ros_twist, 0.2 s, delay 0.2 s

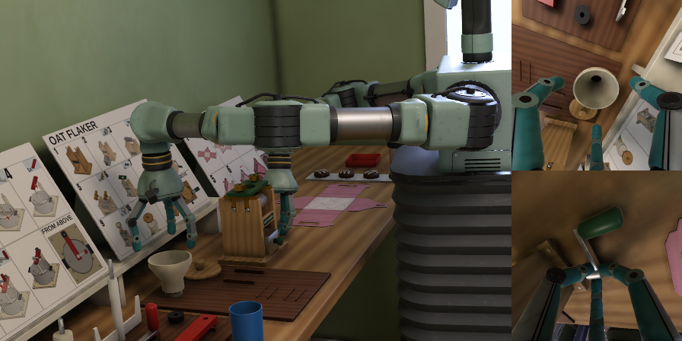R 508 -75 22, 3 27 -96, -92 -38 -14, 12, tips 0 -13 146, 9 7 146, -16 9 146. L 644 304 134, 0 0 -100, 76 65 0, 106, tips 0 62 147, 53 -31 147, -52 -30 147. Base. Camera 17 1798 670, 27 -93 -25, -96 -25 -9

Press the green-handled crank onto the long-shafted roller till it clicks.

right_twist: {linear: {x: -0.002, y: -0.024, z: 0.045}, angular: {x: 0.00, y: 0.00, z: 0.00}}
right_gripper: {position: 0.000}
right_thumb: {thumb_x: 0.000, thumb_y: 0.000, thumb_z: 0.000}
right_index: {index_x: 0.006, index_y: -0.006, index_z: 0.000}
right_middle: {middle_x: 0.005, middle_y: 0.005, middle_z: 0.000}
left_twist: {linear: {x: 0.000, y: 0.000, z: 0.000}, angular: {x: 0.00, y: 0.00, z: 0.00}}
left_gripper: {position: 0.106}
left_thumb: {thumb_x: 0.000, thumb_y: 0.000, thumb_z: 0.000}
left_index: {index_x: 0.000, index_y: 0.000, index_z: 0.000}
left_middle: {middle_x: 0.000, middle_y: 0.000, middle_z: 0.000}
cmd_vel: {linear: {x: 0.000, y: 0.000}, angular: {z: 0.00}}
